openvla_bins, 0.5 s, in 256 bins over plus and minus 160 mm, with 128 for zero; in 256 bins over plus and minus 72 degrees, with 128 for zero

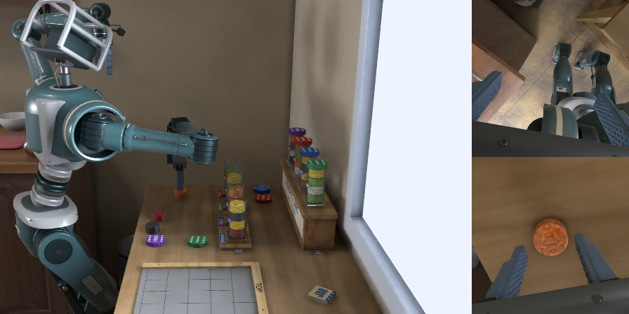R -196 92 2009, -1 95 31, 5 31 -95, 57. L -493 -327 2111, -2 95 31, 52 27 -81, 110. Base. Camera 761, 2 -95 -31

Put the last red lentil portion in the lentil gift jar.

127 138 131 128 128 128 131 128 128 128 128 128 128 255 128 128 128
